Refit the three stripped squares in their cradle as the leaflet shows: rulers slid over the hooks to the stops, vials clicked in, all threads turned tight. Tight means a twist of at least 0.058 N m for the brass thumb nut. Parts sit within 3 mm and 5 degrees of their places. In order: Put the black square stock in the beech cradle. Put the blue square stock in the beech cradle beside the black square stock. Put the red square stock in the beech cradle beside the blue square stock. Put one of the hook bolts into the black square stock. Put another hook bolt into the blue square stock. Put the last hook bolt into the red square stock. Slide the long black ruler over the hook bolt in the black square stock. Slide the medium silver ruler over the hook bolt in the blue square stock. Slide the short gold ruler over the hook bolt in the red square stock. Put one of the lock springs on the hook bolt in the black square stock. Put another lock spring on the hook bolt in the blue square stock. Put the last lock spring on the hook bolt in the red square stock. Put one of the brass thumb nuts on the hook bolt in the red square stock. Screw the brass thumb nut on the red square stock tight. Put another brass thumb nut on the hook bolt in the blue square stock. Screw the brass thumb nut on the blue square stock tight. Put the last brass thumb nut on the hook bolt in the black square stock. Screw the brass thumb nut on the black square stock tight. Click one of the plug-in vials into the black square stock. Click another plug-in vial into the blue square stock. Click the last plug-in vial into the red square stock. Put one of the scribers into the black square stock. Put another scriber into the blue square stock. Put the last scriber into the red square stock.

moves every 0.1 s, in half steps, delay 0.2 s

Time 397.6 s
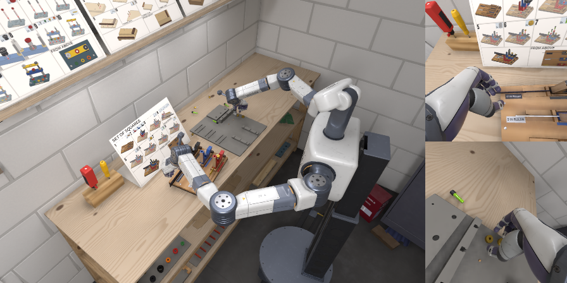C544 R538801629501600499559500581019t515523624i515570626m507543574r490541566l479539560e598719598 L454773487526591533596476490018t515469624i521436625m504437625r488436622l473434610e510722397

R502514500
R502510500
hold
hold
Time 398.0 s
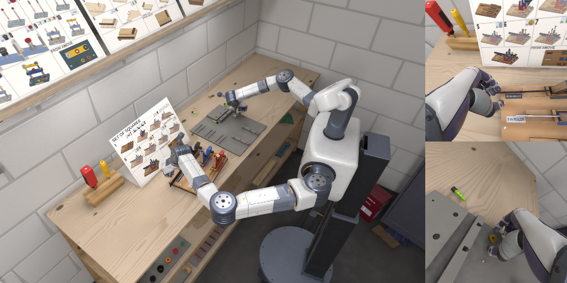C544 R538804629500600500559500581019t515523624i515570626m507543574r490541566l479539560e598721598 L455773487526591533596476490018t515469624i521436625m504437625r488436622l473434610e510722397

Rt500505500i500494500
Ri500494500
Rt500505500i500493500
Rt500504500i500493500
Rt500504500i501493499
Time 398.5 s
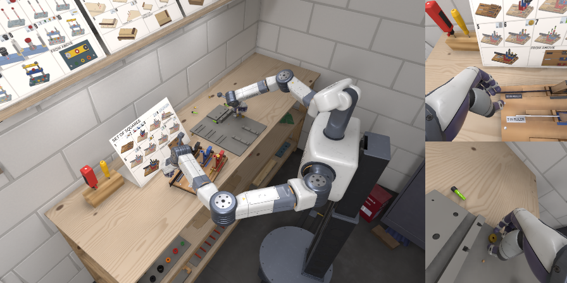C544 R538804629500600500559500581013t515527624i515567626m507543574r490541566l479539560e598721598 L455773487526591533596476490018t515469624i521436625m504437625r488436622l473434610e510722397

Rt500504500i501492499
Rt500499500i500498499
Rt501504499i501494499
Rt501508497i502490497m500500497r500500497l500500498
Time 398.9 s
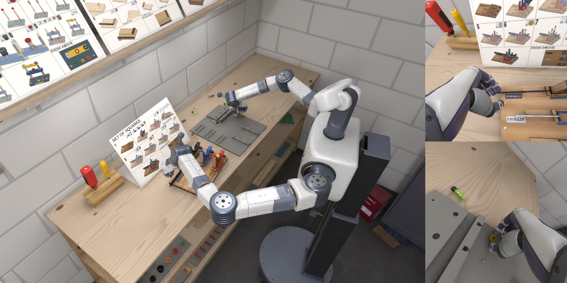C544 R538804629500600500559500581007t515530625i515561626m507543574r490541566l479539560e598721598 L455773487526591533596476490018t515469624i521436625m504437625r488436622l473434610e510722397

Rt501511497i502487496l501500497
R498498500m500500497r500500497
R498492500m500500497r500500497l501501497
R498480500t500511497m500500497
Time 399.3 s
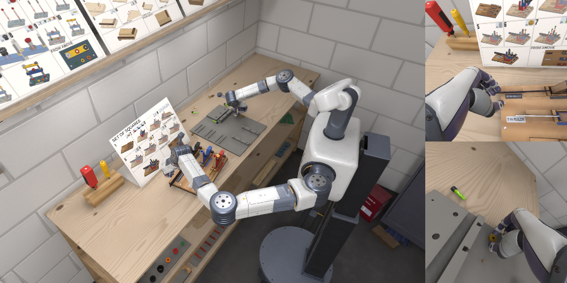C544 R538804629500600500559500581005t515531624i516560626m507544571r490541563l479539557e598721598 L455773487526591533596476490018t515469624i521436625m504437625r488436622l473434610e510722397

R500466500m500500497r500500497l500500498
R500466500m500500497r500500497l500500498
R500480500
R500494500m500500497r500501498l500501498
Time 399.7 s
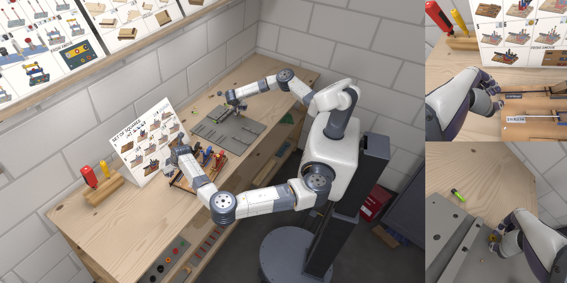C544 R538799629500600500559500581005t515531624i516560626m507544568r490541560l479540554e599719599 L454773487526591533596476490018t515469624i521436625m504437625r488436622l473434610e510722397

hold
hold
R491488482500488500500m500501498r499501499l500501499
R481474460500474500500
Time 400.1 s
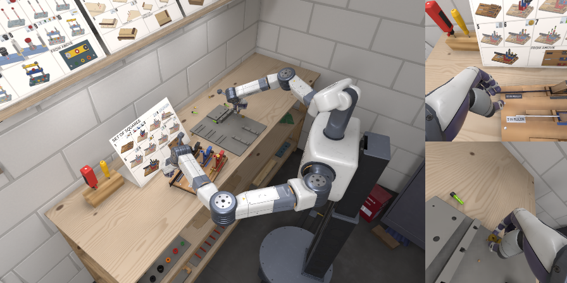C544 R538798629500600500559500581005t515531624i516560626m507544565r490541557l479541552e599718599 L454773487526591533596476490018t515469624i521436625m504437625r488436622l473434610e510722397

R466466432500458500500e506470501
R459468417500446500500t501510497r500501499
R453472406500440500500
R453476406500438500500
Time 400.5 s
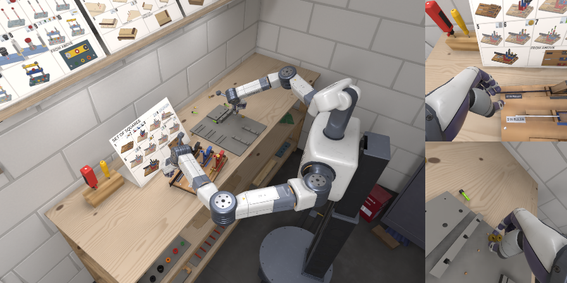C544 R534793620500600500542500591006t515531624i516560626m507545563r490542557l478542551e600714599 L455773487526591533596476490018t515469624i521436625m504437625r488436622l473434610e510722397

R451476405500438500500e489480494
R453480406500438500500e483478491
R453480404500436500500
R453482404498436500500
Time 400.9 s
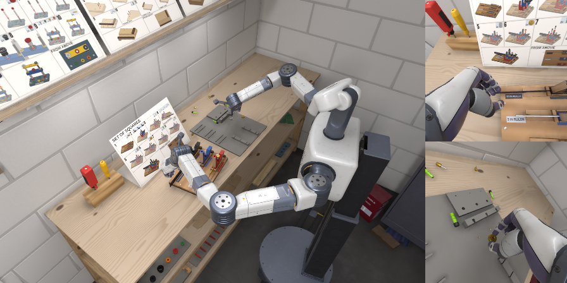C544 R525789602500600501502499600006t515531624i516560625m507545563r490543556l478542551e598710598 L455773487526591533596476490018t515469624i521436625m504437625r488436622l473434610e510722398

R451482403498436500500
R451484405498438502500e478488488
R453486406500438502500e474486485
R453486406500438500500e471488482
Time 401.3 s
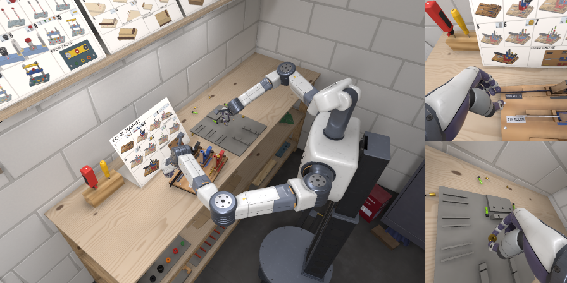C544 R515785583501600500460500591006t515531624i516560625m507545563r490543556l478542551e594708596 L455773487526591533596476490018t515469624i521436625m504437625r488436622l473434610e510722397

R453486404500438500500e471492482
R453486404498438500500e469492480
R453488406498438502500e471490480
R453490406500438502500
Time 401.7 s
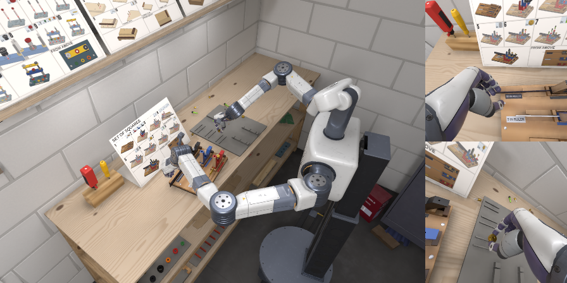C544 R506782564501600501426500567006t515531624i516560625m507545563r490543556l478542551e588706592 L454773487526591533596476490018t515469624i521436625m504437625r488436622l473434610e510722398

R451492403500436502500
R451494403498436500500
R454498410498440500500e459500468
R457502416498446502500e460500466
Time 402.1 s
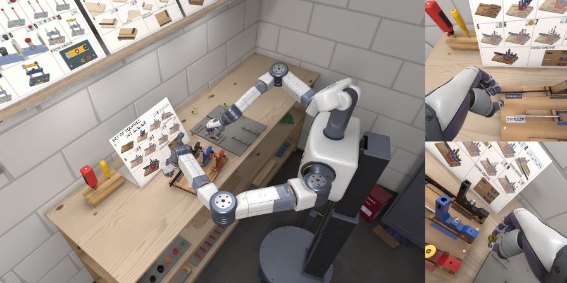C544 R497781546500600501405500530006t515531624i516560625m507545563r490543556l478542551e581706587 L455773487526591533596476490018t515469624i521436625m504437625r488436622l473434610e510722398

R467508437500458502500
R480512457500472502500
R490510480500486500500
hold
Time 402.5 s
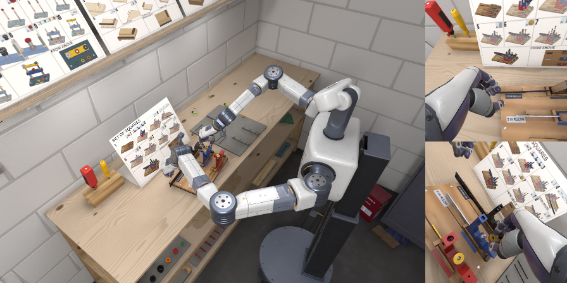C544 R489781531500600501400500497006t515531624i516560625m507545563r490543556l478542551e575706581 L454773487526591533596476490018t515469624i521436625m504437625r488436622l473434610e510722397

hold
hold
hold
hold
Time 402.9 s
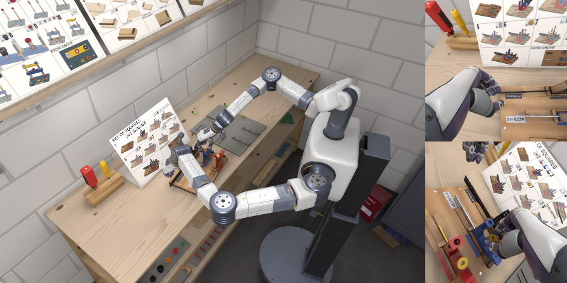C544 R489782529500600500400500493006t515531624i516560625m507545563r490543556l478542551e574707581 L455773487526591533596476490018t515469624i521436625m504437625r488436622l473434610e510722397

R501506506496500499500
R502512511492502499500
R502512509494516499500
R501508504496530499500
R500504498500538500500
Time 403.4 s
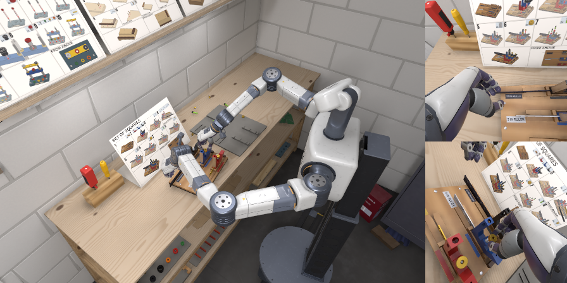C544 R489784531501600497400501497006t515531624i516560625m507545563r490543556l478542551e575708582 L455773487526591533596476490018t515469624i521436625m504437625r488436622l473434610e510722397

R500504498500542500500
R500504498502542500500e478498477
R500506500500538500500
R500504500500526500500
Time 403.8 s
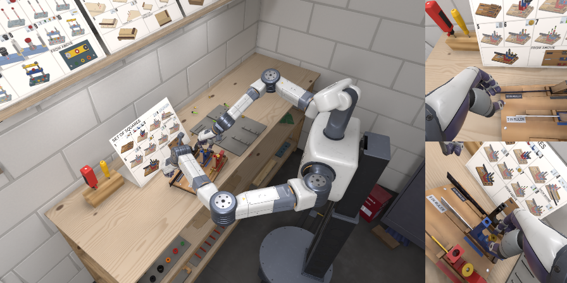C544 R489784530500600497403501524006t515531624i516560625m507545563r490543556l478542551e572709579 L455773487526591533596476490018t515469624i521436625m504437625r488436622l473434610e510722397

hold
R500500500502502500500
R500500500
hold
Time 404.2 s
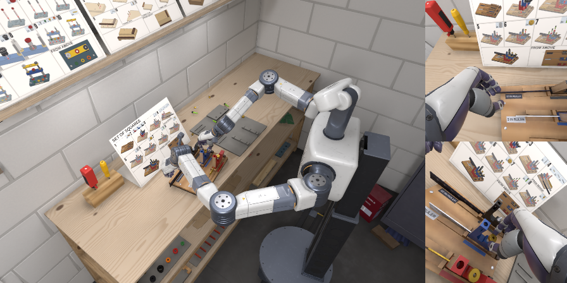C544 R489785530499600497406500535006t515531624i516560625m507545563r490543556l478542551e570709577 L454773487526591533596476490018t515469624i521436625m504437625r488436622l473434610e510722397

hold
R500502500500536500500
R500504498500572500500t501509498i501490497e462504454
R499504496502594498500
